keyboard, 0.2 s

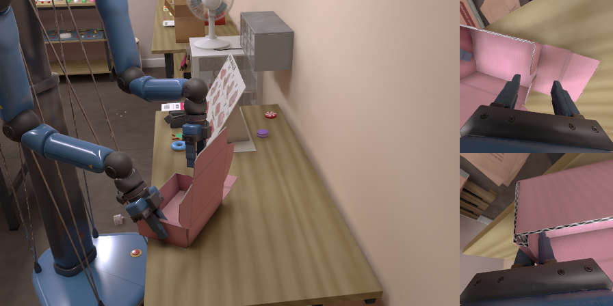R -188 774 921, 50 84 -21, 40 -1 92, 13. L -113 693 1167, -2 97 -25, 37 24 90, 59. Base. Camera 1569, 0 50 87, 100 1 0

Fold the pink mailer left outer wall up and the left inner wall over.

R> d17 s23 q3 x12 L> d34 w29 k5 q3 l3 z4
